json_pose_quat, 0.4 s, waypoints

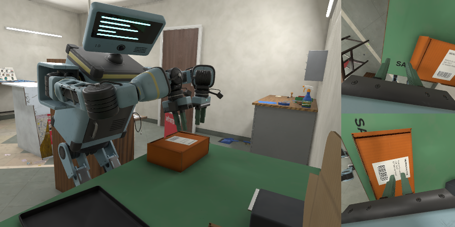R 506 12 128, 27 5 -96, 96 12 27, 16. L 489 198 122, 0 0 -100, 5 -100 0, 44. Base. Camera 962 -710 358, -57 80 -20, 81 59 4
{"right": {"position": [0.506, 0.012, 0.128], "rotation": [0.085, 0.655, 0.743, 0.108], "gripper": 0.016}, "left": {"position": [0.489, 0.198, 0.122], "rotation": [0.001, 1.000, 0.025, -0.001], "gripper": 0.044}, "base": [0.000, 0.000, 0.000]}

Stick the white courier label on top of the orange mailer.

{"right": {"position": [0.533, 0.014, 0.099], "rotation": [0.007, 0.658, 0.753, 0.010]}}
